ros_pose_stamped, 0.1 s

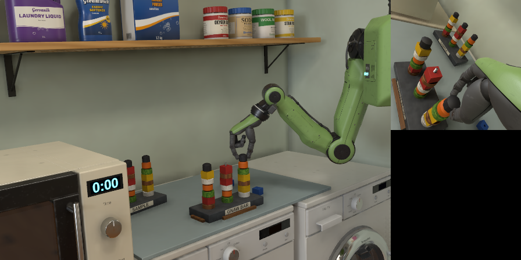R 472 -191 181, 0 0 -100, 99 -16 0, 10, tips 7 28 125, 20 63 125, 7 45 69, -10 42 62. Base. Camera 587 1205 508, 3 -99 -17, -100 -2 -5
pose: {position: {x: 0.4723, y: -0.1908, z: 0.1807}, orientation: {x: -0.760, y: -0.650, z: 0.000, w: 0.002}}
gripper: {position: 0.0103}
thumb: {thumb_x: 0.0073, thumb_y: 0.0283, thumb_z: 0.1246}
index: {index_x: 0.0204, index_y: 0.0625, index_z: 0.1253}
middle: {middle_x: 0.0068, middle_y: 0.0448, middle_z: 0.0693}
ring: {ring_x: -0.0103, ring_y: 0.0425, ring_z: 0.0619}
base: {forward: 0.0000, left: 0.0000, turn_left: 0.000}

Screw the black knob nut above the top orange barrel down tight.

pose: {position: {x: 0.4723, y: -0.1902, z: 0.1818}, orientation: {x: -0.761, y: -0.649, z: 0.000, w: 0.001}}
gripper: {position: 0.0000}
thumb: {thumb_x: 0.0177, thumb_y: 0.0399, thumb_z: 0.1217}
index: {index_x: 0.0169, index_y: 0.0531, index_z: 0.1224}
middle: {middle_x: 0.0068, middle_y: 0.0448, middle_z: 0.0689}
ring: {ring_x: -0.0103, ring_y: 0.0424, ring_z: 0.0615}
